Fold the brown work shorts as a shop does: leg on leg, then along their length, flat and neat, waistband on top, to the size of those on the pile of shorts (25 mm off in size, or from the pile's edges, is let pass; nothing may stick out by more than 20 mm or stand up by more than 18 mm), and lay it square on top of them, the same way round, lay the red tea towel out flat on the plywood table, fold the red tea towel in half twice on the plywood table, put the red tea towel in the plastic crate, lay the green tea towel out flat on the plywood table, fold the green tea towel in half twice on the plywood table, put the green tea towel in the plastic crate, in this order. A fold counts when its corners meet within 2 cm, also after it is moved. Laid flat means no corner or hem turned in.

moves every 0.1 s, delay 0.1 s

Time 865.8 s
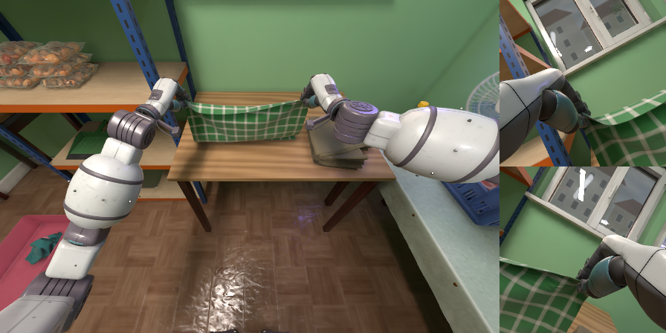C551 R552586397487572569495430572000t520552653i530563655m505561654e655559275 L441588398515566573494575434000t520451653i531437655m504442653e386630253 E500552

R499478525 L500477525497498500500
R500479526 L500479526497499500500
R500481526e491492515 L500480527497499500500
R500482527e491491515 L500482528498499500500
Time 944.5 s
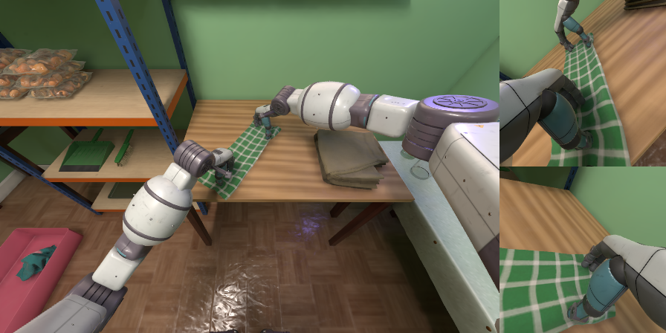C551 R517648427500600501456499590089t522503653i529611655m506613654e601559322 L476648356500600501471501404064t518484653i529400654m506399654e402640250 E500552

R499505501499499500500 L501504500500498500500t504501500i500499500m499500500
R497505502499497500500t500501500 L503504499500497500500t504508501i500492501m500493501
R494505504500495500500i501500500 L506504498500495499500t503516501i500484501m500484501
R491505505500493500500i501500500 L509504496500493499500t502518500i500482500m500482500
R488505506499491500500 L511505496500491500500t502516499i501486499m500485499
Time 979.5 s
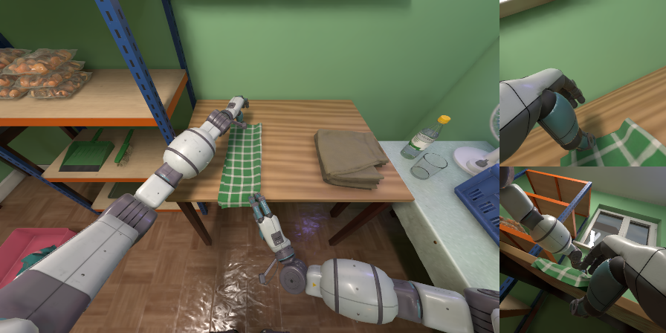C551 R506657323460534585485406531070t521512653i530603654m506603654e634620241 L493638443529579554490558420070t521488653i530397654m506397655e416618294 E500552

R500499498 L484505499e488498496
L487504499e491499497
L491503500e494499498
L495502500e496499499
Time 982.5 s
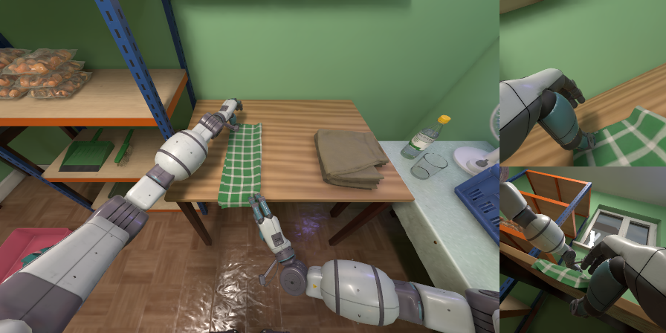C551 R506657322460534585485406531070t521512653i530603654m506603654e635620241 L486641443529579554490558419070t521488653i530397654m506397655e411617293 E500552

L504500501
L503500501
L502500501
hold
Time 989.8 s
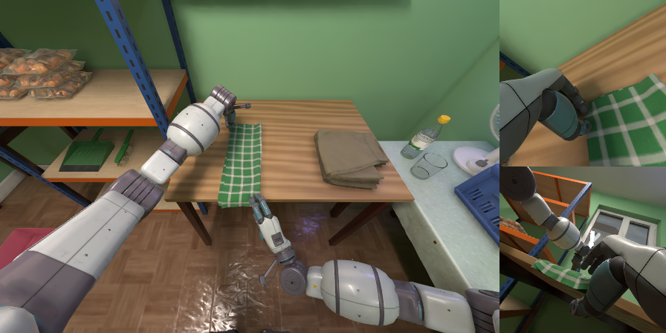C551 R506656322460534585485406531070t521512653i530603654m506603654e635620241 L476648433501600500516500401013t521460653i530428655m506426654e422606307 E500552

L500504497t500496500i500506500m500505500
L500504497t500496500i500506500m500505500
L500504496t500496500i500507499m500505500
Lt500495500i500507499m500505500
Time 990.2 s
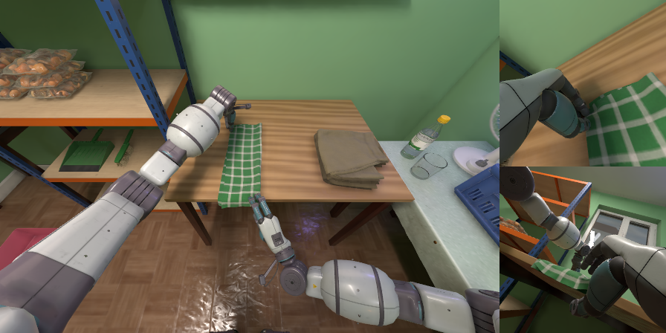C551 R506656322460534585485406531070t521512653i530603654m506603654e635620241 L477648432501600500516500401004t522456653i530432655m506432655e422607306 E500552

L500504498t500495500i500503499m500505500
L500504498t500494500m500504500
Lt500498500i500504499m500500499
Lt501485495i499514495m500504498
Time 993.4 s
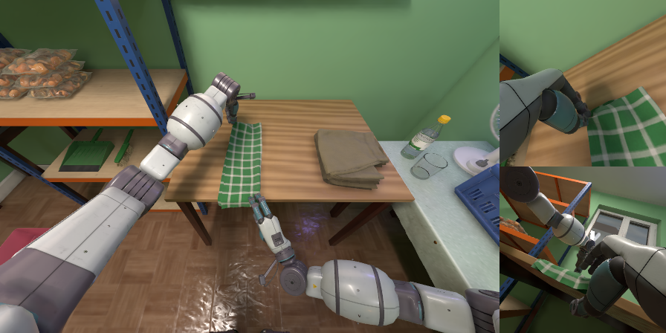C551 R506656322460534585485406531070t521512653i530603654m506603654e635620241 L480637430500600499516499401000t520450653i531438655m505445652e423604309 E500552

L511489499
L514487498501499501500
L515486498502499501500
L516487498
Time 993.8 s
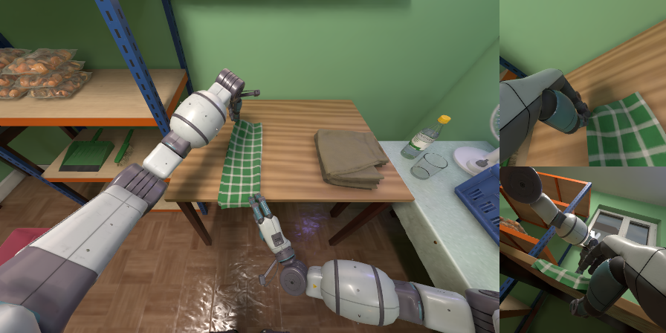C551 R506656322460534585485406531070t521512653i530603654m506603654e635620241 L485632430500600501516501401000t520450653i531438655m505445652e425603310 E500552

L515488498501500500500
L517488498501500500500e506495505
L517490498502500500500e506495504
L517491498502500501500
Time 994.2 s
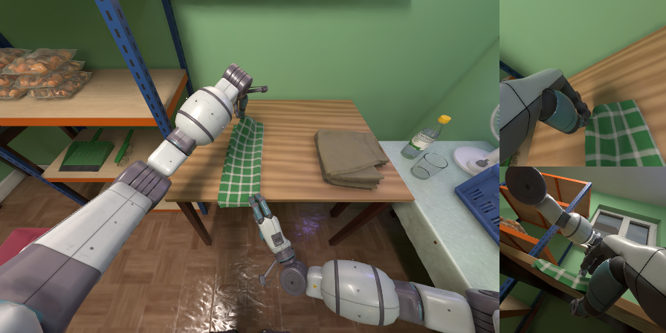C551 R506656322460534585485406531070t521512653i530603654m506603654e635620241 L492627429500600503516503401000t520450653i531438655m505445652e428602311 E500552

L517491498
L517492497501500500500
L518493497502500500500
L518493497
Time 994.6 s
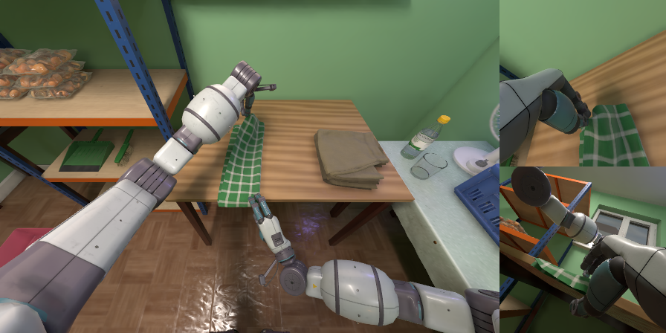C551 R506657322460534585485406531070t521512653i530603654m506603654e634620241 L498624428499600506516506401000t520450653i531438655m505445652e432601312 E500552

L519494497502500500500
L519493497
L520495496501500500500
L519495496501500501500
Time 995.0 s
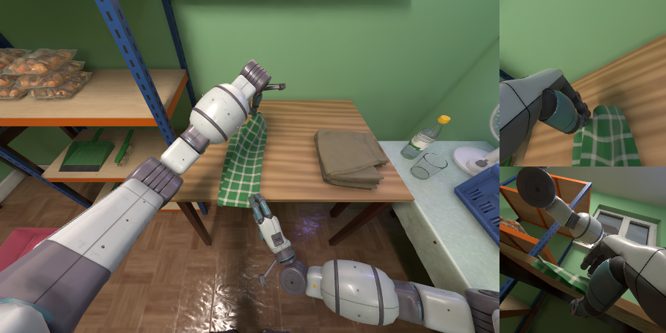C551 R506657322460534585485406531070t521512653i530603654m506603654e635620241 L506621427499600508516508402000t520450653i531438655m505445652e436601313 E500552

L518497496502500501500
L516497497
L513497498
L509498499
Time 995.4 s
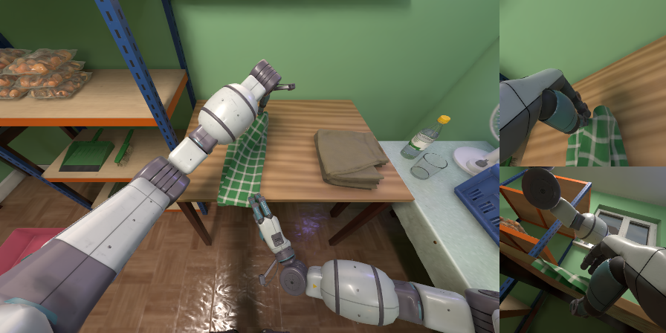C551 R506657322460534585485406531070t521512653i530603654m506603654e635620241 L513619426498600510516510402000t520450653i531438655m505445652e441600314 E500552

L505500499
hold
L500500500
hold
hold
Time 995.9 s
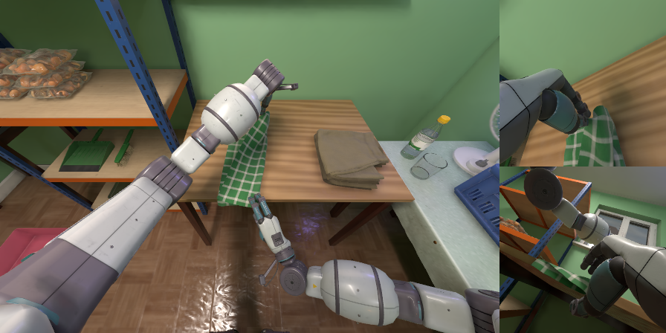C551 R506657322460534585485406531070t521512653i530603654m506603654e635620241 L515619426498600510516510402000t520450653i531438655m505445652e443600314 E500552

L497501499e494500500
L494503498501500500500
L489505497
L487507497
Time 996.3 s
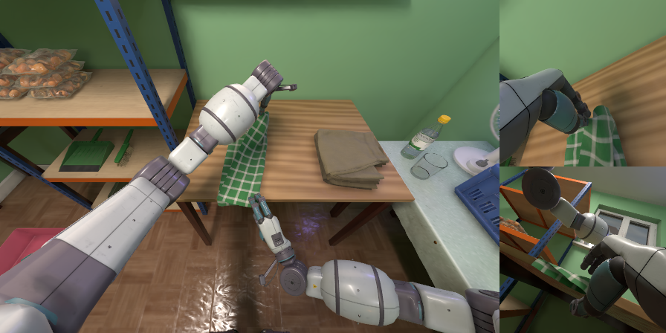C551 R506657322460534585485406531070t521512653i530603654m506603654e635620241 L514620425498599511516511402000t520450653i531438655m505445652e441600314 E500552

L485508497
L486508497
L486508498
L486509499
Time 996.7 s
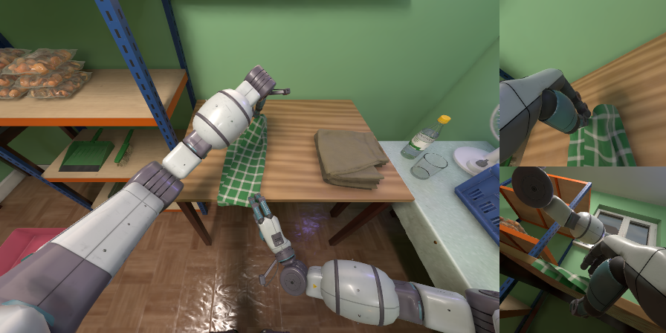C551 R506657322460534585485406531070t521512653i530603654m506603654e635620241 L508623424498599511516511402000t520450653i531438655m505445652e436603312 E500552

L487509499
L488509500
L488509501
L488509502
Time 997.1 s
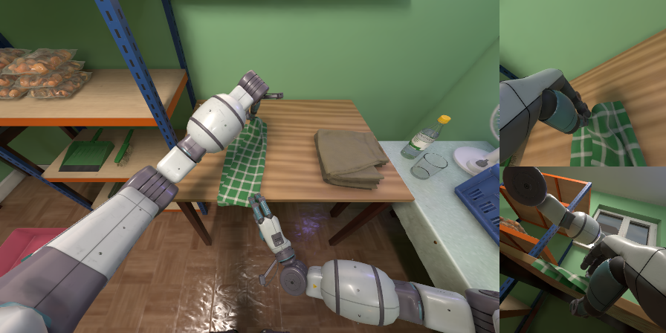C551 R506657322460534585485406531070t521512653i530603654m506603654e635620241 L503626424498599511516511402000t520450653i531438655m505445652e432605309 E500552

L488510502
L488511501e490502497
L488511501
L488510502
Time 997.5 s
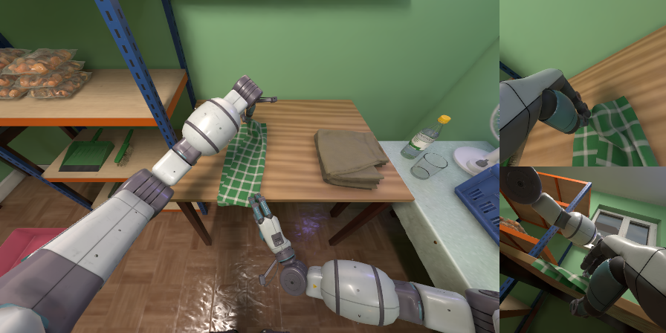C551 R506657322460534585485406531070t521512653i530603654m506603654e635620241 L498631424498599511516511402000t520450653i531438655m505445652e429607308 E500552

L490510502
L491509502
L493507501
L495505501
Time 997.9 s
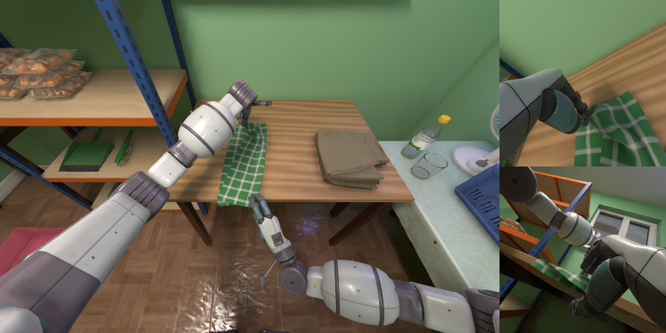C551 R506656322460534585485406531070t521512653i530603654m506603654e635620241 L494634425498599511516511402000t520450653i531438655m505445652e426608306 E500552

L497503501
hold
hold
hold
L498500503
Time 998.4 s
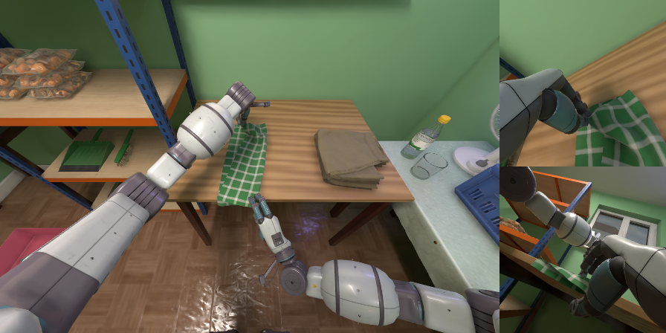C551 R506656322460534585485406531070t521512653i530603654m506603654e635620241 L493635425498599511516511402000t520450653i531438655m505445652e425608306 E500552

L496500506
L493501511
L491501513
L490501514
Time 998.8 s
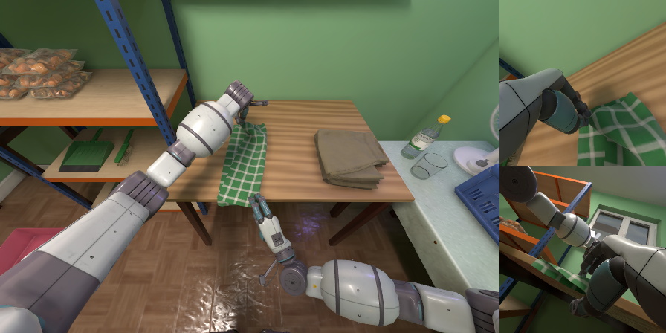C551 R506656322460534585485406531070t521512653i530603654m506603654e635620241 L491636428498599510516511402000t520450653i531438655m505445652e426607307 E500552

L490502514
L491504513
L492505513
L493507511
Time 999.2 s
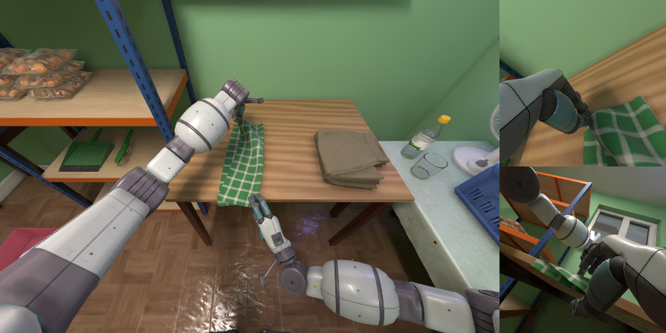C551 R506656322460534585485406531070t521512653i530603654m506603654e635620241 L487637434498599510516510402000t520450653i531438655m505445652e426605308 E500552

L493507510
L494507507
L496504506
L498503503
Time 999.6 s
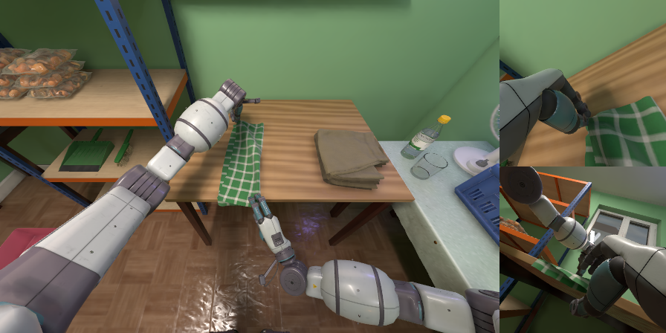C551 R506656322460534585485406531070t521512653i530603654m506603654e635620241 L484640437498599510516510402000t520450653i531438655m505445652e427604309 E500552

hold
hold
hold
L500500499502500500500
L500500499504500500500
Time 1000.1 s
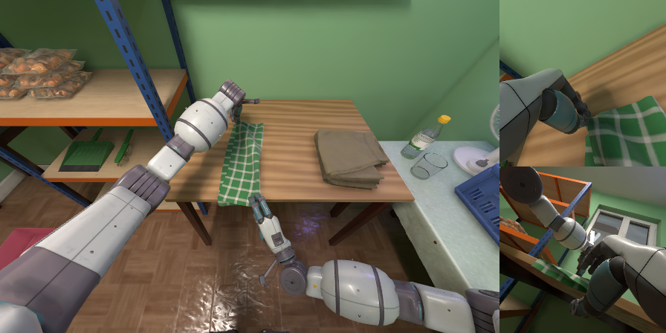C551 R506656322460534585485406531070t521512653i530603654m506603654e635620241 L484640438498599511516511402000t520450653i531438655m505445652e427604309 E500552

L500501498506501501500e491505494
L499501498508501501500
L499502498509502501500
L499502498509502501500
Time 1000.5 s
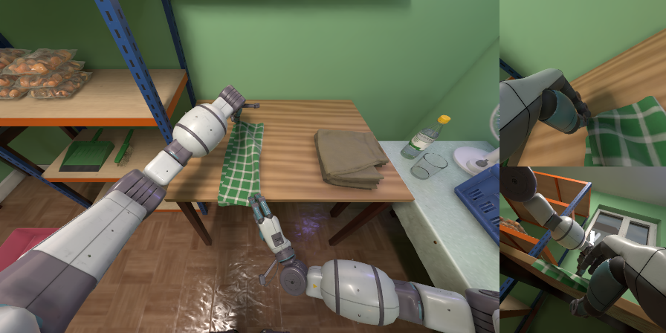C551 R506657322460534585485406531070t521512653i530603654m506603654e635620241 L484640438497598520514520403000t520450653i531438655m505445652e424606307 E500552

L499500498509502501500
L498502497509501501500
L498502497509501501500
L499503497507502501500
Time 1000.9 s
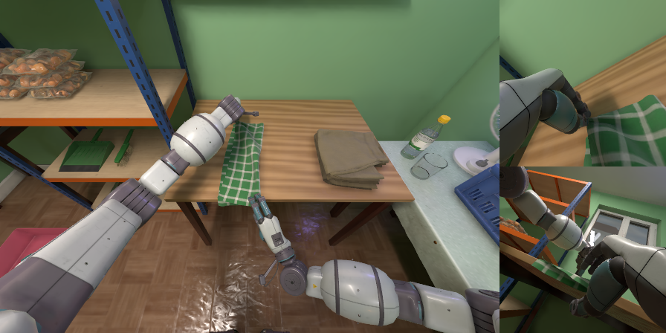C551 R506657322460534585485406531070t521512653i530603654m506603654e635620241 L483640437496595532512532406000t519449653i531438655m505444652e420611302 E500552

L498505496504501501500
L496506495
L496507493499501500500
L496506493497502499500
